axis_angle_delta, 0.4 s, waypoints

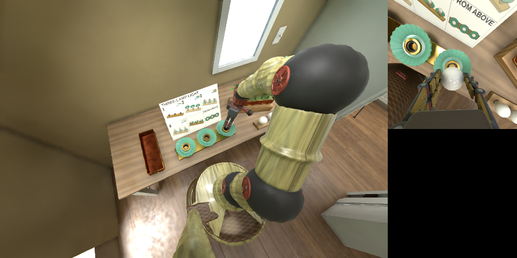R 426 -147 173, 0 -1 -100, 72 -70 1, 56. Base. Camera 39 177 901, 46 -10 -88, -21 -98 0

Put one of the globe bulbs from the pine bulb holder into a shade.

position: 0.2 0.2 -0.4; rotation: 0.78 -0.45 -0.43 0.4; gripper: 5.2
base: 0.0 0.0 0.0
